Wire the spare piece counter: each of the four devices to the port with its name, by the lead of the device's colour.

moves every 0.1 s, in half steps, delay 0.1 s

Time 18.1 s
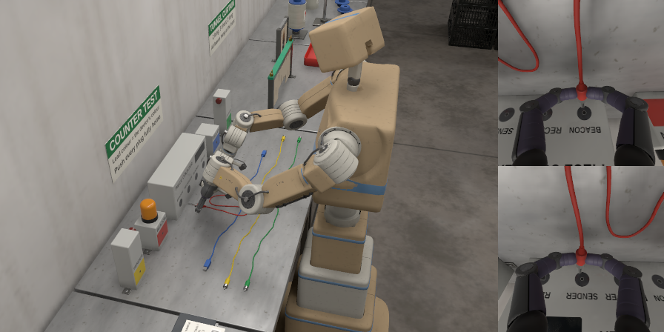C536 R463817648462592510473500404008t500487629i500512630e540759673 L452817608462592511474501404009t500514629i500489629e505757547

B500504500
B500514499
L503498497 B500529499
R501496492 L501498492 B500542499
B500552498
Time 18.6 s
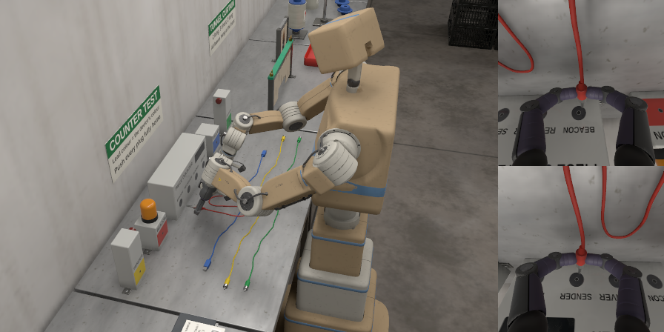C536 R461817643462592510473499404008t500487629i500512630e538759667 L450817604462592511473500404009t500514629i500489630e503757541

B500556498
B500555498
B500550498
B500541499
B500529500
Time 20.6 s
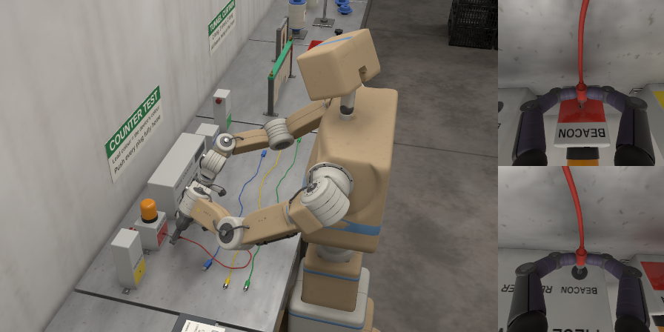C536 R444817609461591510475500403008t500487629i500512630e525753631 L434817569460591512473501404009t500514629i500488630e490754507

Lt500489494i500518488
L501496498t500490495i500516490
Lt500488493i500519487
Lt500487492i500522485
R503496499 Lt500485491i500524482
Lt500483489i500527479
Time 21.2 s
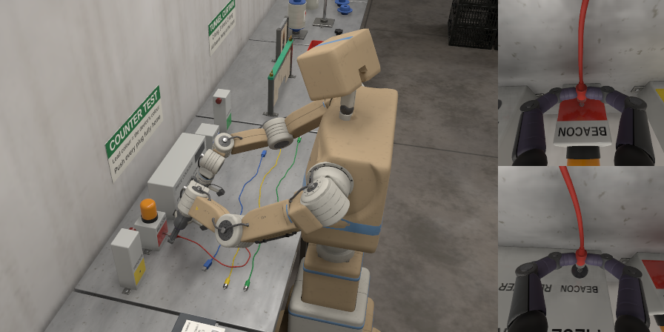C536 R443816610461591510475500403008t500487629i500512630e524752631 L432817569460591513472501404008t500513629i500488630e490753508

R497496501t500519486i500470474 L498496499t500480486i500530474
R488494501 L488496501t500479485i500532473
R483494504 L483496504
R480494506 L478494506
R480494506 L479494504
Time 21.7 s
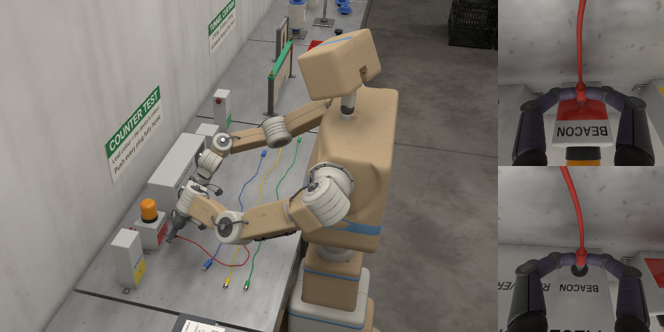C536 R441816610461591510475500403008t500487629i500512630e522750630 L430817570460591512472501404008t500513629i500488630e489751510

R482492505 L481492503
R483492504 L481494503501500503500
R485492504 L483494504
R488490503 L486492502
R490490502 L488492501
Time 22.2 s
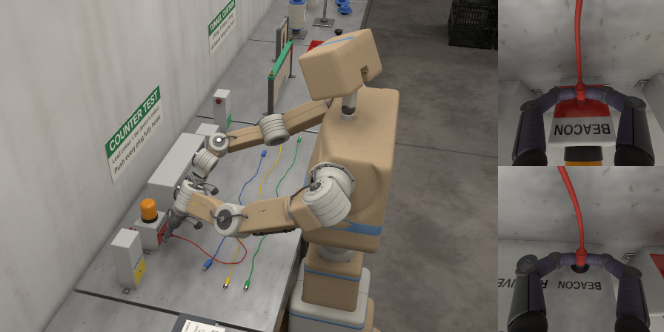C536 R437817611461592510475500403008t500487629i500512630e520746627 L427817571460591512472501404008t500512629i500488630e488747513

R488490503 L486492502
R485488504 L484490502
hold
R485488504 L484490502
hold
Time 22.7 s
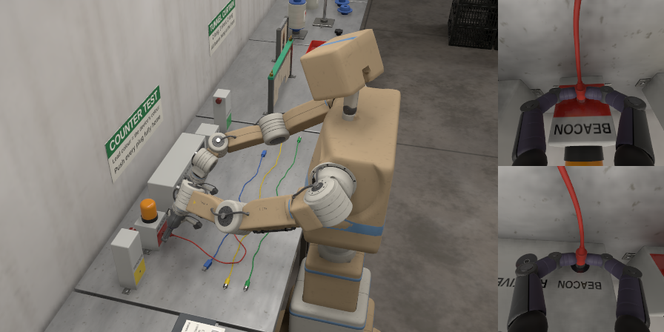C536 R437817611461592510475500403008t500487629i500512630e519745626 L427817571460591512472500404008t500512629i500488630e488746514

hold
R490492502t500511493i500482489 L489494500t500489493i500519489
R496492500t500501500i500499500 L495494498t500499500i500501500
R497494501t500498500i500502500 L496496498t500502500i500499500
Rt500496500i500504500 Lt500504500i500497500
Rt500492500i500507500 Lt500509500i500493500
R508492497t500492501i500508500 L508492497i500493500
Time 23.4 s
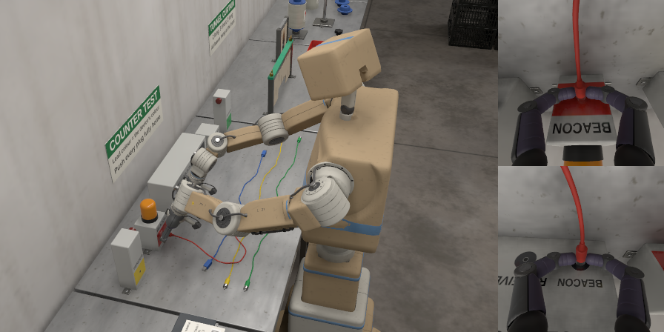C536 R436816612460591510475499403013t500485629i500514630e519746627 L425817571459590513472501404013t500515629i500485631e488747513

R515478496t500496500i500505500 L518472493t500504501
R521466496500502500500i500502500 L527452488502498501500i500498500
R525460498500512500500t500501500 L533448475506486511500
R525458498499522497500 L533452464509476524500t500499500i500501500
R529458499497528497500 L529464449514468528500
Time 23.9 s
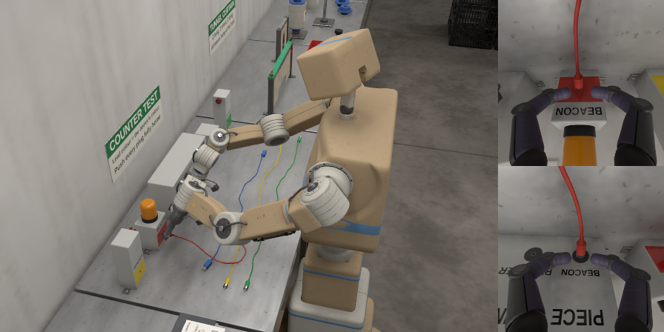C536 R439811611460591511471499404026t500478629i500521630e521748630 L429809568455589513476502403026t500522630i500479631e489752506

R530462502497530497500 L524474441517466527500
R533470510497532497500 L520484435518464523500
R534476517497532497500 L518490429520462520500
R534482522497532497500 L514494423521460511500
R534486526497532497500 L509494419522458501500
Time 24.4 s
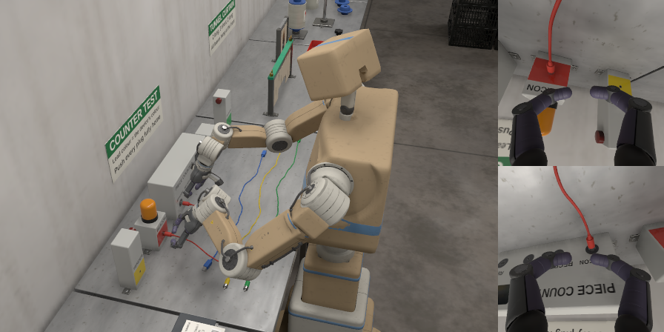C536 R447802613467593519445498416025t500479630i500521630e524753627 L435803552433574507507515401024t500521630i500480631e493761485

R533492530497530497500 L504496421517460490500
R531496533499530497500 L501496424513462481500
R530498535499532497500 L499498428508462473500
R529502534497532497500 L499500434503464469500
R526504535497532497500 L499502438499466467500
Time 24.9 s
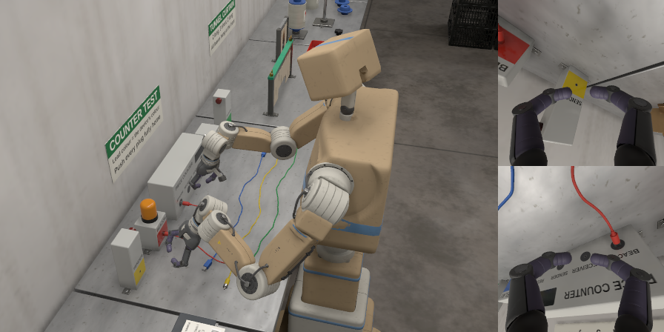C536 R455801621476594524423497436025t500479630i500521630e528758625 L435802530442581494544526414024t500521630i500480631e506771482

R526506535499530497500 L498502445497470466500
R524506530499522497500 L497500457496476470500
R519504526498516499500 L499500467495480476500
R515506520500508500500 L501500478496486483500
R513506515 L501500487498490490500
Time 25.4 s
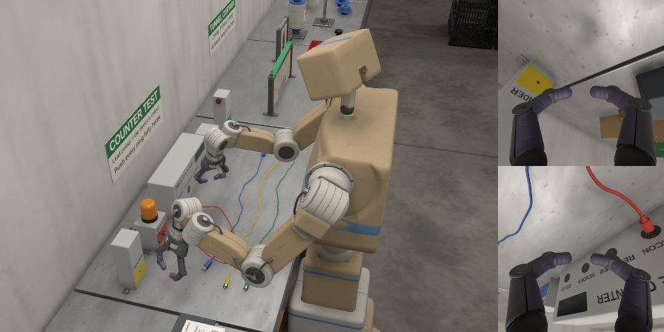C536 R461803630485595526410498456025t500479630i500521630e531761626 L435804516471594482570508429024t500521630i500480631e506771494

R508502508 L502498496498496495500
L503496499
L502496501500500500500
hold
hold
hold
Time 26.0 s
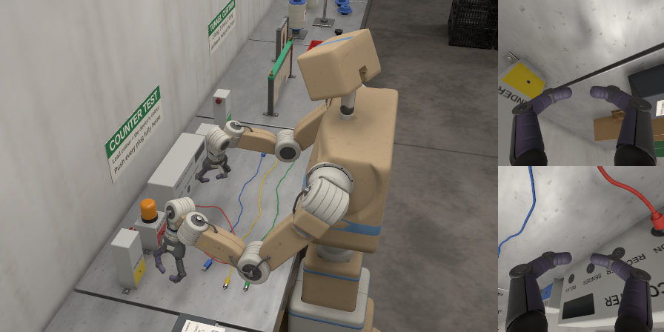C536 R463804632485595527410498457025t500479630i500521630e532762627 L435805514477595480573503432024t500521630i500480631e504769495

R504498502
L500496500
R504498502
hold
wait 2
B499494500
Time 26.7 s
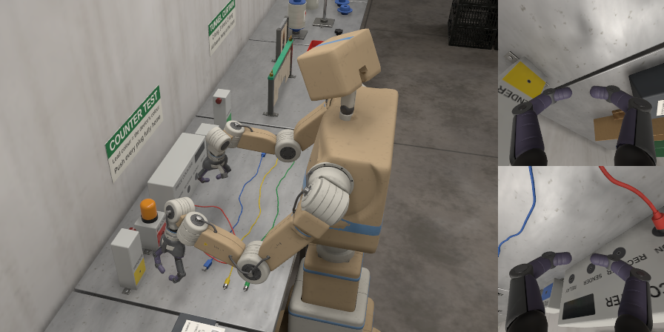C536 R463805632485595527410498457025t500479630i500521630e532763627 L435805514477595480573503432024t500521630i500480631e503769495

B497482500
B496469500
B494459500
B492450500
B492443500
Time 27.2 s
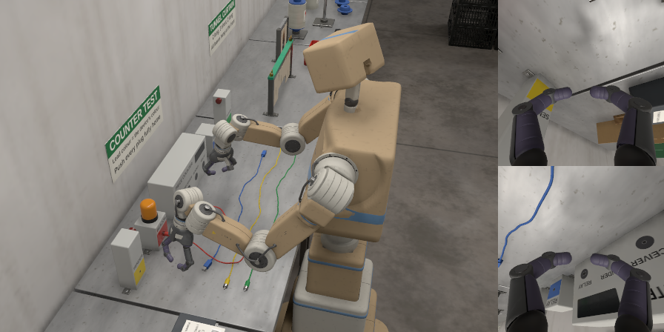C536 R469805647485595527410498457025t500479630i500521630e538763639 L441805528477595480573503432024t500521630i500480631e508769507

B492441500
B491440501
B491442501
B492448500
B493455500
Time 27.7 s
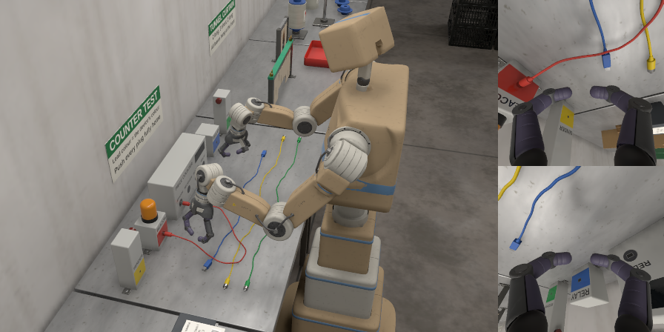C536 R481805673485595527410498457025t500479630i500521630e550763668 L453805555477595480574503432024t500521630i500480631e522769536

B495464500
B496476500
B498489500
hold
hold
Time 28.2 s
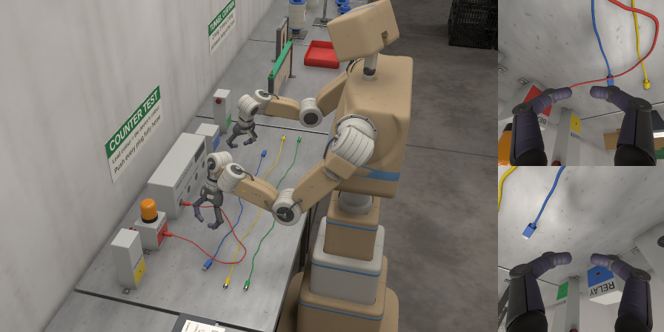C536 R488805689485595527410498457025t500479630i500521630e557762683 L460805571477595479574503432024t500521630i500480631e529769551

hold
hold
hold
hold
hold
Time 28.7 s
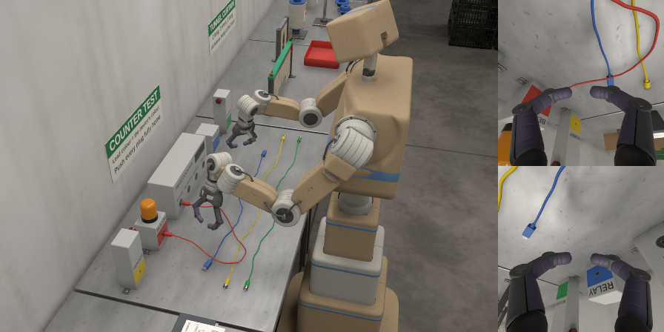C536 R488805689485595527410498457025t500479630i500521630e557763683 L460805570477595480574503432024t500521630i500480631e529769551

R516502509498508499500 L504500476501490498500
R528510521498518499500 L509506449501478498500
R536528527496528498500 L513524427502466496500
R538546528495534496500 L514542414502458495500
R529548524497532497500 L511548426502460495500
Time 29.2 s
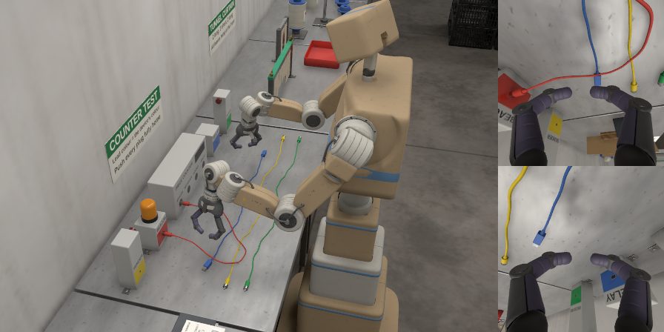C536 R493810693491596527404498472025t500479630i500521630e560765684 L462809558484596477585502448024t500521630i500480631e530770547

R521542516498526499500 L507546449502468496500
R513530510498518499500 L506534467501478498500
R508520506498510499500 L506522481500486500500
R507508503498504499500 L504510491500494500500
L503502497500498500500
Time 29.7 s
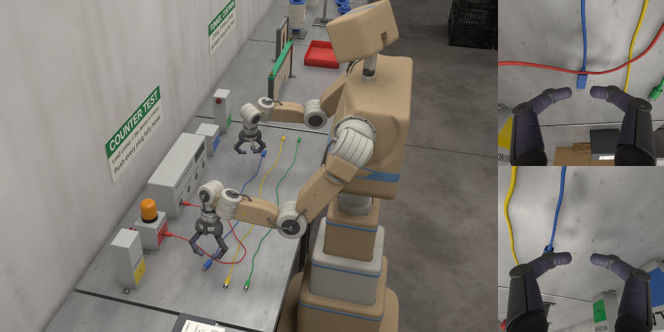C536 R497819696497596526401500490025t500479630i500521630e563767688 L463819547492597475595500469024t500521630i500480631e531771540

L502496501
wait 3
R502496501
L503496503
hold
hold
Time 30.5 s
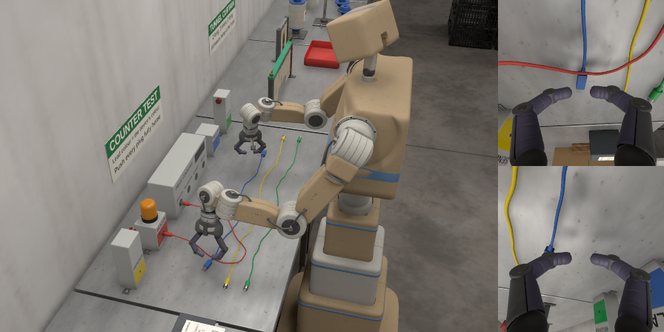C536 R497819696498597526401500490025t500479630i500521630e563767688 L463819547492597475595500469024t500521630i500480631e531771540

hold
R520498509500516500500
R538498519500532500500
R546498525500538500500
R546496525500536500500
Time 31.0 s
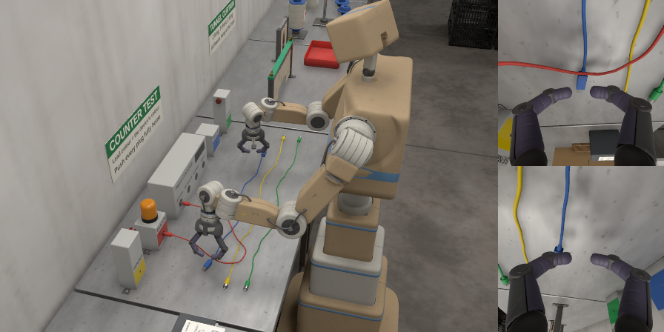C536 R502819699501597526400500505025t500479630i500521630e566769688 L463819547492597475595500469024t500521630i500480631e531771540

R544496524502536501500
R540498522502534501500
R537498521500530500500
R530498516500524500500
R516498509
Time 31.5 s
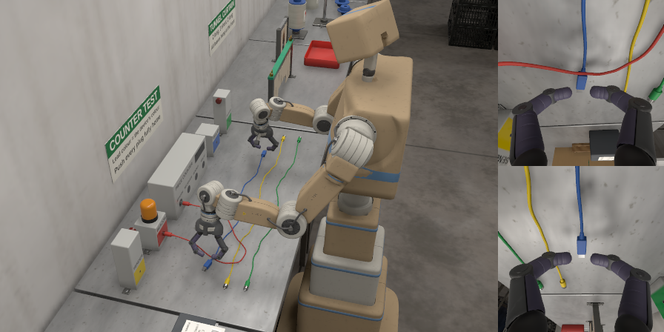C536 R513819705509597524406499535025t500479630i500521630e573773688 L463819547492597475595500469024t500521630i500480631e531771540

R507498503501504498500
hold
hold
R496506498508496497500 L502506495494506504500
R490516498515490496500 L504516491486514507500
